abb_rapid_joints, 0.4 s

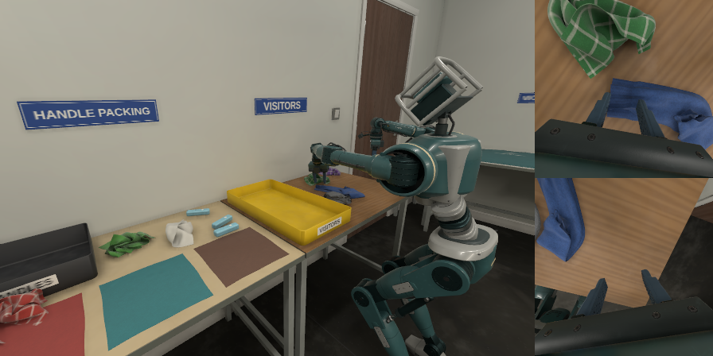R joints 99 59 -81 109 -80 103 21, 420 -269 952, 1 0 -100, 51 -86 0, 61. L joints 91 -1 -99 40 -74 75 -26, 605 -24 828, 3 -22 -98, -91 -41 7, 46. Torso joints 281. Base. Camera -289 1059 1287, 76 -58 -30, -61 -79 -2
T_ROB_R: MoveAbsJ [98.8,59.3,-81.3,109.4,-80.3,103.3,21.3], vmax, fine, tool0;
T_ROB_R: g_MoveTo 60.5;
T_ROB_L: MoveAbsJ [90.7,-1.4,-99.4,39.7,-73.5,75.2,-26.0], vmax, fine, tool0;
T_ROB_L: g_MoveTo 45.5;
Set_torso [280.8];
Set_base [0.0,0.0,0.0];

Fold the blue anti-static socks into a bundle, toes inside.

T_ROB_L: MoveAbsJ [90.5,-1.8,-99.5,39.0,-73.7,74.8,-25.9], vmax, fine, tool0;
